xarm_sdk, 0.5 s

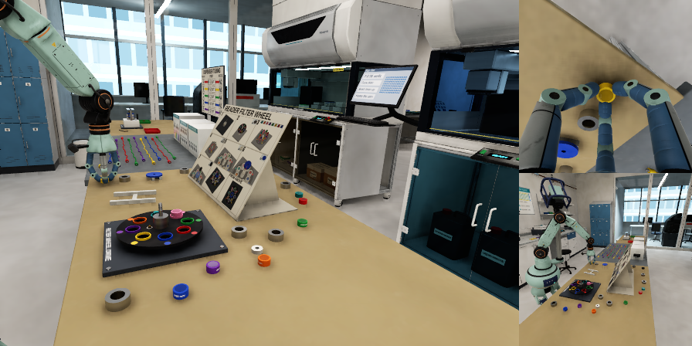R 242 383 19, 0 1 -100, -43 90 1, 19, tips 0 -17 146, 16 9 146, -14 8 146. Base. Camera 705 -611 328, 5 96 -27, 100 -4 4
arm.set_servo_cartesian([242.4, 383.0, 19.2, 179.6, 0.2, -154.3])
arm.set_gripper_position(113)
arm.move_thumb(0.0, -17.5, 146.4)
arm.move_index(16.1, 9.1, 146.3)
arm.move_middle(-14.3, 7.7, 146.4)
base.move(0.0, 0.0, 0.0)

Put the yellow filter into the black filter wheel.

arm.set_servo_cartesian([282.2, 318.3, 59.1, 179.7, 0.5, -156.1])
arm.set_gripper_position(23)
arm.move_thumb(0.0, -7.4, 141.9)
arm.move_index(3.3, 1.7, 139.7)
arm.move_middle(-0.6, 0.0, 138.8)
